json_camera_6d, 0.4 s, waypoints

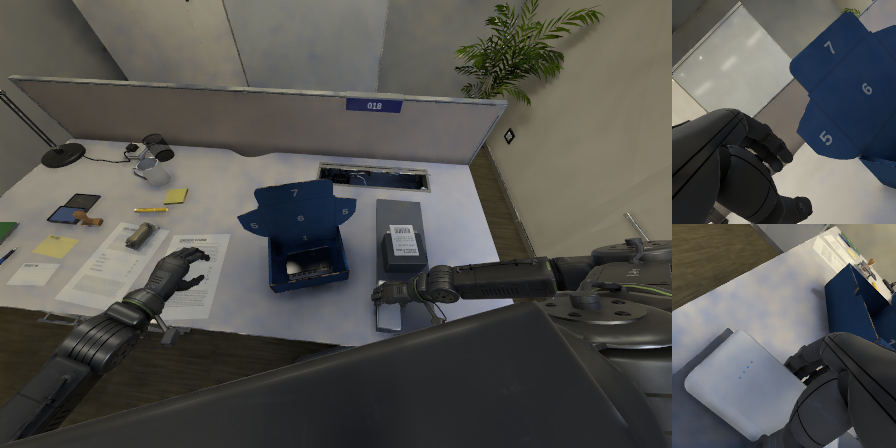R 160 243 677, 1 55 83, -99 -8 6, 63, tips 13 2 105, 17 77 106, 3 77 105, -11 77 102, -24 77 91. L -316 104 529, 12 4 99, -20 98 -2, 33, tips 13 -16 105, 17 -62 105, 4 -62 105, -10 -63 102, -23 -64 91. Base. Camera 1459, 0 -55 -83
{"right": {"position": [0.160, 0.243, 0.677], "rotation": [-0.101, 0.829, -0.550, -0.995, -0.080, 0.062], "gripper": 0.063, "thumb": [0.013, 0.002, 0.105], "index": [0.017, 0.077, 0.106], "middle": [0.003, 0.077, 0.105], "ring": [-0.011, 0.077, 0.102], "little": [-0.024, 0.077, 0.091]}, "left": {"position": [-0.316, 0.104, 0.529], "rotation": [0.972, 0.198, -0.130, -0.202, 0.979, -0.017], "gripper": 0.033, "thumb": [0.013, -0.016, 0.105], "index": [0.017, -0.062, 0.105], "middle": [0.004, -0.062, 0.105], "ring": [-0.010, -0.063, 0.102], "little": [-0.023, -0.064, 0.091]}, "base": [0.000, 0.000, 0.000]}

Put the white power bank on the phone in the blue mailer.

{"right": {"position": [0.159, 0.233, 0.663], "rotation": [-0.101, 0.829, -0.551, -0.995, -0.084, 0.055], "gripper": 0.048, "thumb": [0.015, 0.033, 0.101], "index": [0.017, 0.063, 0.107], "middle": [0.004, 0.068, 0.104], "ring": [-0.010, 0.072, 0.102], "little": [-0.024, 0.076, 0.092]}, "left": {"position": [-0.316, 0.104, 0.529], "rotation": [0.972, 0.198, -0.130, -0.202, 0.979, -0.017], "gripper": 0.033, "thumb": [0.013, -0.016, 0.104], "index": [0.017, -0.062, 0.105], "middle": [0.004, -0.062, 0.105], "ring": [-0.010, -0.062, 0.102], "little": [-0.023, -0.064, 0.091]}, "base": [0.000, 0.000, 0.000]}
